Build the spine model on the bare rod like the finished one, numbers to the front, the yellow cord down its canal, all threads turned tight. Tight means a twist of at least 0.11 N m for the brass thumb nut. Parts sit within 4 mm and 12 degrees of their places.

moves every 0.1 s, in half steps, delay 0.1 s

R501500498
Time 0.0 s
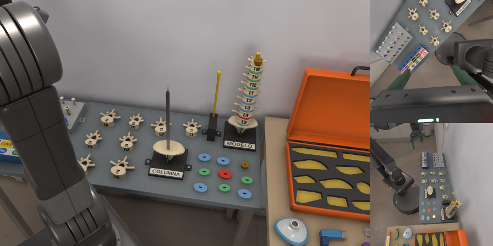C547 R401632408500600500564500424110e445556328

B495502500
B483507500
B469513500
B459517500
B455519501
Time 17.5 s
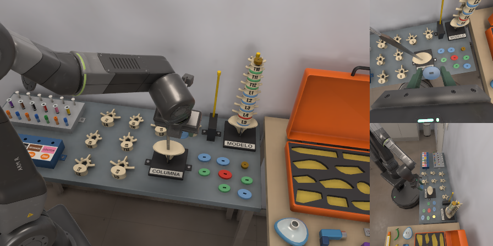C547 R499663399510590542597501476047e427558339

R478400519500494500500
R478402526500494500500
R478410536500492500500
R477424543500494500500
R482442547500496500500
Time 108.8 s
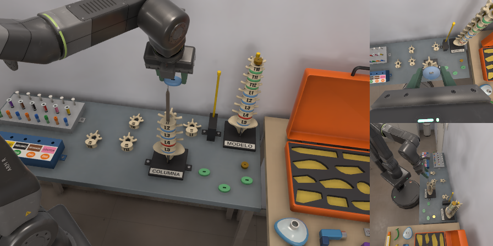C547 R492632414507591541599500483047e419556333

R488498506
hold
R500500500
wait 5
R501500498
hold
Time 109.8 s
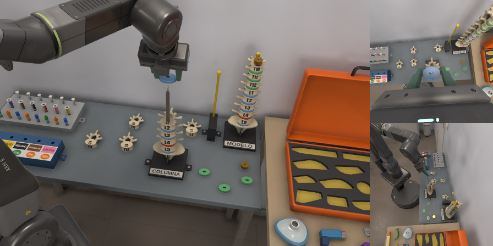C547 R490632415507591542599500485047e417556332

hold
hold
R498512499
R497524498502498501500
R497524498
R498520499
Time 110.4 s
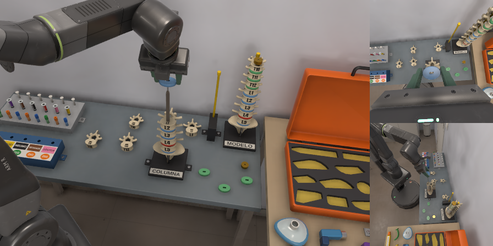C547 R490635415506590542599500485047e418556333

R500520500
R500524500
R498536499506500499500
R498548499512500497500
R501564498521500496500
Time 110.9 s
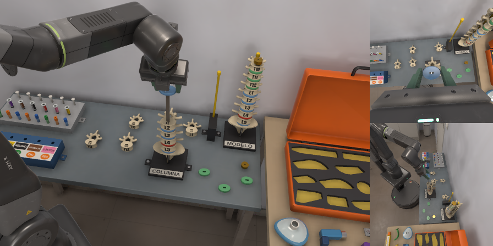C547 R490643415506589545599500486047e419556334

R500578497526500495500
R500582497521500496500
R498578499511500499500
R500566500
R498548499
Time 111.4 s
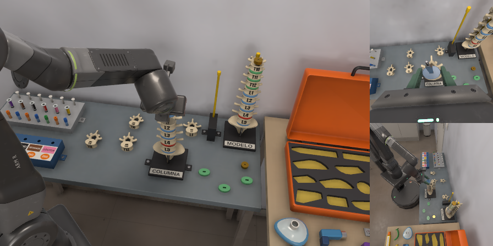C547 R490664415508580559599500486047e425557338

R498530499
R498516499500500500512
R498506499
hold
hold
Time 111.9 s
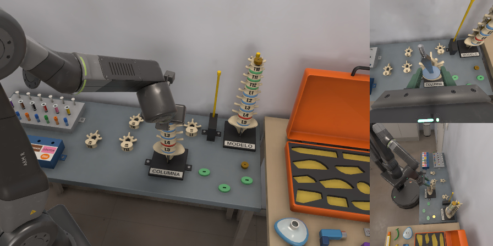C547 R490670415509580560599500486049e429558342

hold
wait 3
R498494483
R497490465
R498484450498500499500
R509482449493498500500
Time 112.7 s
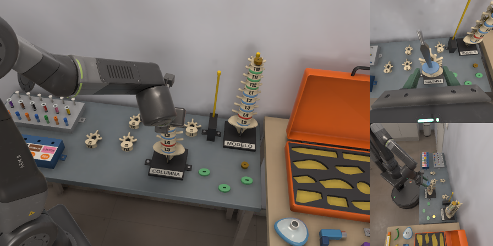C547 R490669410508580559599500486059e427558340

R546484470486496499500
R583492501476494499495
R597504524470492500500
R591516540468494498500
R573530553466496499500
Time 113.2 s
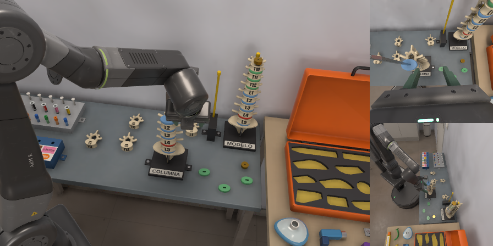C547 R507667408506590543600497491058e435560345

R553544566464496498500
R532556573464498498500
R515564575467500497500
R505570572471500495500
R496574568475502493500
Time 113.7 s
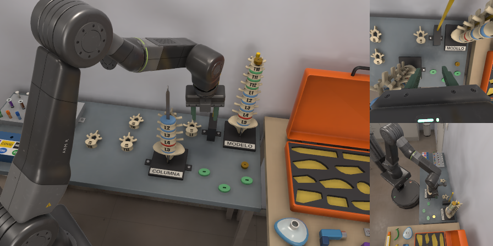C547 R518682427507599511600493495054e451573370

R488576564476504492500
R484578561479506491500
R480578555482506491500
R481572548482506491500
R482558537486506492500
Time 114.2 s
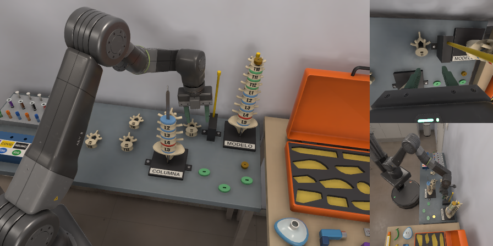C547 R514704444515598488599484493054e455590394

R486544527492504494500
R489528517495504496500
R493518510497502498500
R496508505
hold
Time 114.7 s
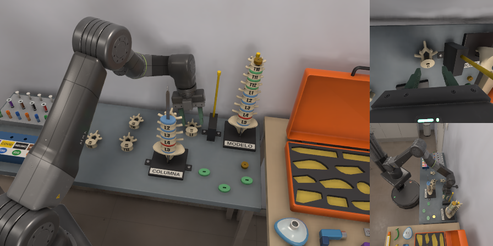C547 R511714451519596481597479491054e454601405

hold
R500498497
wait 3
R500498497
hold
R500496497
hold
R500498497
hold
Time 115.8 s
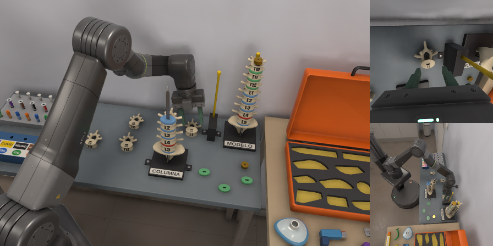C547 R511713451519596481597479491054e454601405

R500502497
R500520497
R498540499
R498546499
R498538499
R500524497
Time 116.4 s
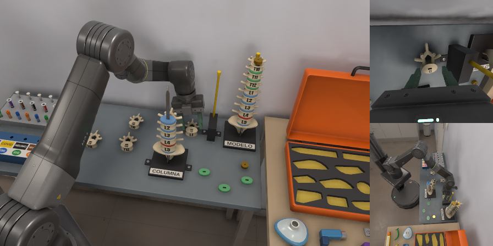C547 R511721451519596481597479491054e455605408

R500512497
R500504497
hold
hold
R501498498500500500487
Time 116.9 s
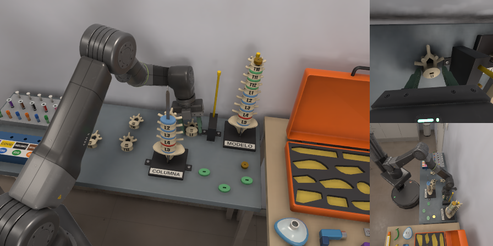C547 R511725451519596481597479491054e455607409

hold
R498498499
hold
hold
hold
R500500497500500500493
R500500497500500500504
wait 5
R500484497
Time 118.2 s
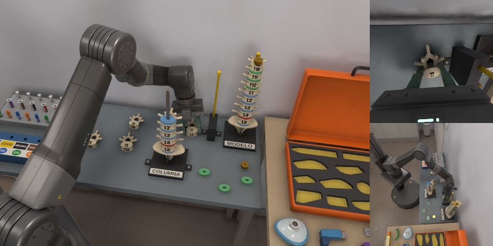C547 R511725451518596481597480491047e455608409

R500464497
R500438497
R501420496500502500500
R502404494499502502500
R500398493498502503500
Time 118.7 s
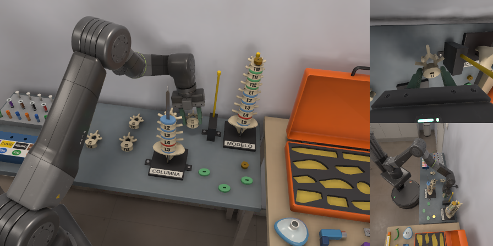C547 R511710450518596480597479490047e453601405

R497394488
R491394478
R485394471500502500500
R478398466
R474400462501500498500
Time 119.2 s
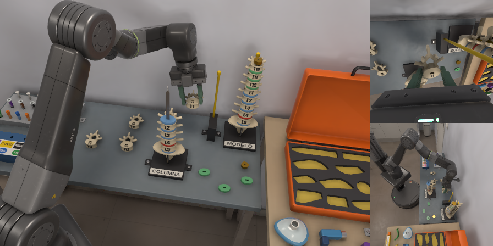C547 R509681445517596480597480489047e448586393

R469404458501500498500
R469404456501502498500
R468406453501502498500
R467408452501502498500
R466410449500502500500
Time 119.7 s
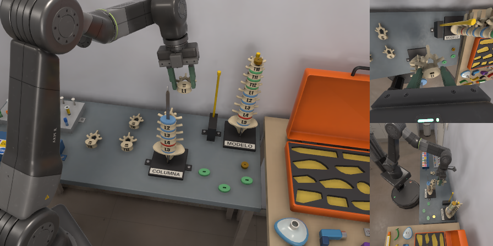C547 R501655433519596481597479488047e438571376

R467412447499504502500
R468418450
R473432456498502499500
R480446464498502499500
R485460473499502502500
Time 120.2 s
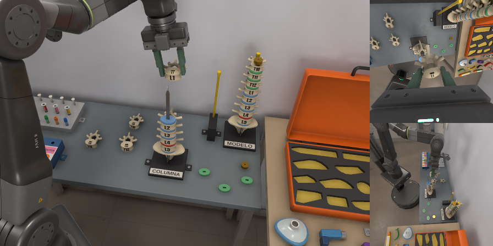C547 R493633421519596480597478486047e429562360

R490474480499502502500
R496486489
hold
hold
hold
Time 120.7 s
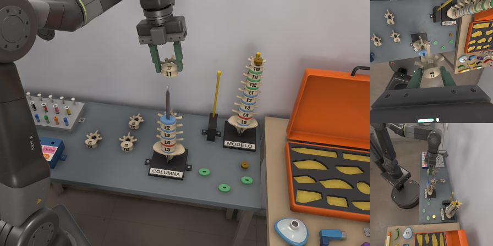C547 R491628417518596479597479485047e427561355

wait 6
R496510489502502501500
R493520480503504502500
R491524478502504501500
R493522482502504501500
R496520492
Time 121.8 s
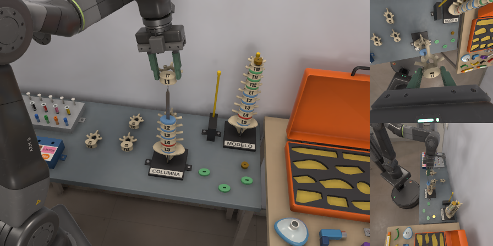C547 R490633414516597480596480482047e426560353

R498518496
R498522499
R500524497
R501526498511496499500
R500526500522492497500
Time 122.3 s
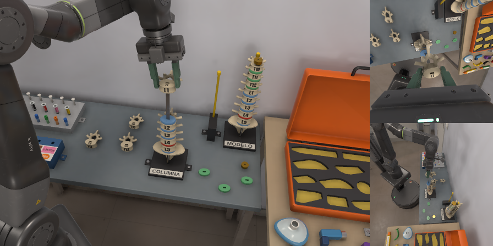C547 R490639414516597482596481482047e427560353

R498522499531490496500
R498520499534488496500
R498520499535488494500
R498520499535488494500
R498522499535488494500
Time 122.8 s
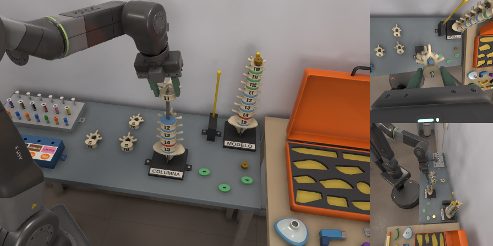C547 R490646414520597513597482486046e422557342

R500522497534488496500
R500520497534488496500
R498520499532488494500
R498522499532488494500
R498524499531490496500
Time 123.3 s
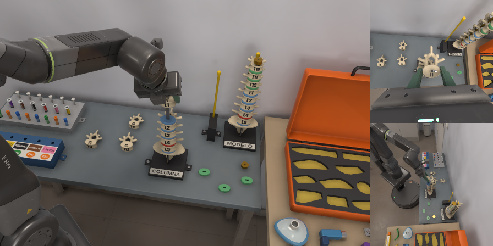C547 R490652414521586546598481492046e418556333

R498536499524494498500
R500548497514496498500
R498552499
R498550499
R498538499
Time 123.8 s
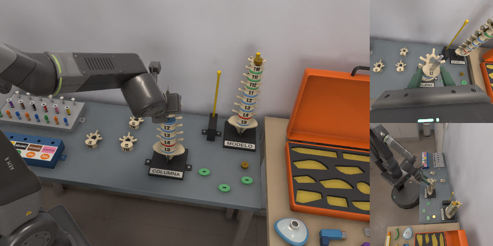C547 R490663414520576561598480493045e421556335

R498524499497500500513
R498512499
hold
hold
hold
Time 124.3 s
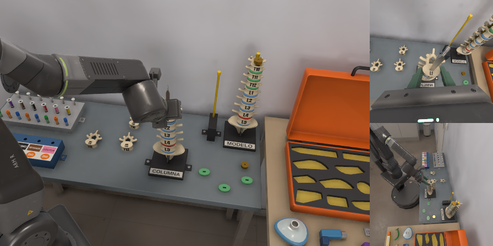C547 R490666414520577561598480493053e423557338

hold
hold
hold
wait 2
R499500502
hold
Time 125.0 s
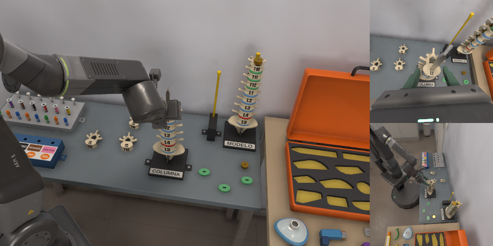C547 R490667414520577560598480493058e423557338

hold
hold
R498494483
R497490465
R498490450
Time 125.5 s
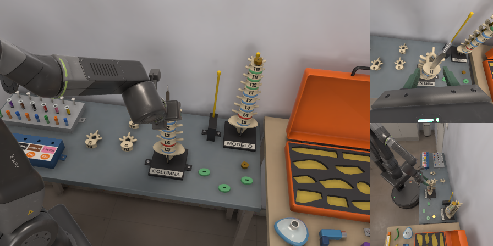C547 R489666412520577560598480493058e423557337

R504496445498500503500
R522524459494500508500
R538558476489500511496
R549578492487500513500
R551582499486500512500
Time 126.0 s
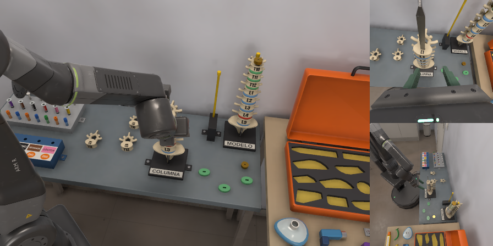C547 R495674401515582556599486494058e426557338

R552582505486500512500
R552580507487500510500
R551580509490498510500
R549578512491498508500
R545574514494500505500
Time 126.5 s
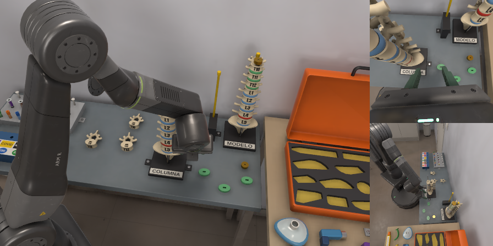C547 R510697404505589546600496497054e453567355

R539568515495502504500
R531556512498502503500
R525544510499500502500
R518532506499500502500
R509520505
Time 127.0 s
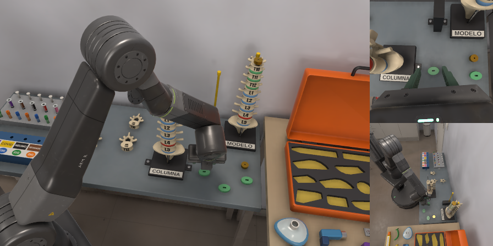C547 R520713407502591542600500497054e470580365

R504508501
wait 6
R497498500
hold
hold
hold
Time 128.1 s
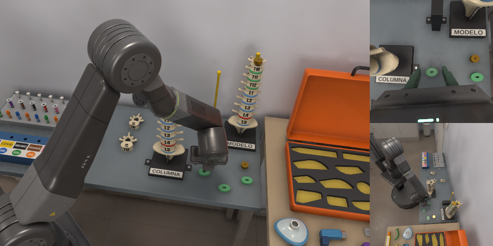C547 R521715408501591542600500496054e472582367

R497520498
R494542498
R496546499
R498538499
R501524498
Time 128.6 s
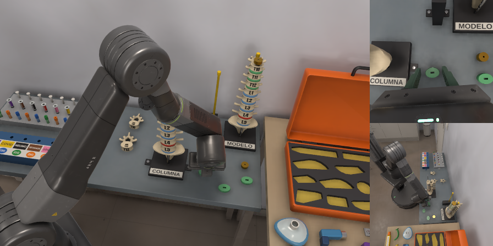C547 R520723408501591542600500496054e476587369

R498514499
hold
hold
R498498499500500500481
hold
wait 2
